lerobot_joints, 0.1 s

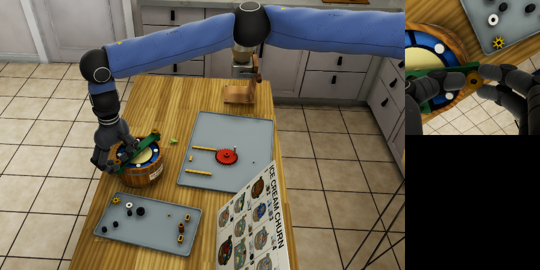R joints 86 11 -94 49 -83 1 70, 992 -80 115, 0 1 -100, 53 85 1, 14, tips 0 -20 158, 15 16 159, -15 17 159. Torso joints 870. Base. Camera 581 627 947, 14 -73 -67, -98 -20 1
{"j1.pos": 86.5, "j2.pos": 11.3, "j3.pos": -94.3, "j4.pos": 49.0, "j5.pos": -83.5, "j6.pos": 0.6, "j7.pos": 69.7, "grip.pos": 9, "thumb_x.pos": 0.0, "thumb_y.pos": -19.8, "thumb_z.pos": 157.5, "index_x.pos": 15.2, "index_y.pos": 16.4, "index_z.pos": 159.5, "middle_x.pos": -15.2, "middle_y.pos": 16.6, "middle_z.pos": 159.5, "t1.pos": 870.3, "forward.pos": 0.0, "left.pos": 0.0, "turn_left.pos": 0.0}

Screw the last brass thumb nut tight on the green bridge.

{"j1.pos": 85.9, "j2.pos": 11.3, "j3.pos": -93.4, "j4.pos": 49.1, "j5.pos": -83.6, "j6.pos": -0.4, "j7.pos": 93.7, "grip.pos": 0, "thumb_x.pos": 0.0, "thumb_y.pos": -14.7, "thumb_z.pos": 155.5, "index_x.pos": 15.2, "index_y.pos": 12.8, "index_z.pos": 158.2, "middle_x.pos": -15.2, "middle_y.pos": 13.9, "middle_z.pos": 157.3, "t1.pos": 872.3, "forward.pos": 0.0, "left.pos": 0.0, "turn_left.pos": 0.0}
